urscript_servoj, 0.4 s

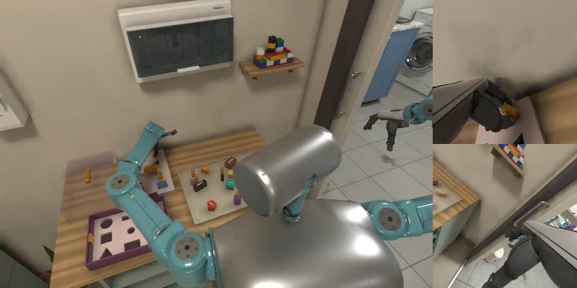R joints 133 96 -73 115 95 -98 20, 398 -463 255, 0 0 -100, 100 0 0, 96, tips 15 -12 123, 21 106 124, 4 106 125. L joints 101 40 -85 64 54 -67 59, 735 363 54, 5 0 -100, -87 -48 -4, 19, tips 14 -28 124, 24 -62 126, 6 -62 126. Torso joints 176. Base. Camera -146 208 826, 74 -12 -66, -19 -98 -3
servoj([2.3267, 1.6803, -1.2703, 2.0138, 1.6515, -1.7029, 0.3413]) # right
rq_move(0) # right
set_thumb([0.015, -0.012, 0.123]) # right
set_index([0.021, 0.106, 0.124]) # right
set_middle([0.004, 0.106, 0.125]) # right
servoj([1.7645, 0.6948, -1.4790, 1.1118, 0.9411, -1.1773, 1.0344]) # left
rq_move(206) # left
set_thumb([0.014, -0.028, 0.124]) # left
set_index([0.024, -0.062, 0.126]) # left
set_middle([0.006, -0.062, 0.126]) # left
set_torso([0.176])
set_base([0.000, 0.000, 0.0000])

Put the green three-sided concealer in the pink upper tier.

servoj([1.7656, 0.6952, -1.4785, 1.1125, 0.9410, -1.1779, 1.0342]) # left
rq_move(161) # left
set_thumb([0.015, -0.022, 0.124]) # left
set_index([0.024, -0.072, 0.126]) # left
set_middle([0.006, -0.072, 0.126]) # left
set_base([0.000, 0.000, -0.0001])
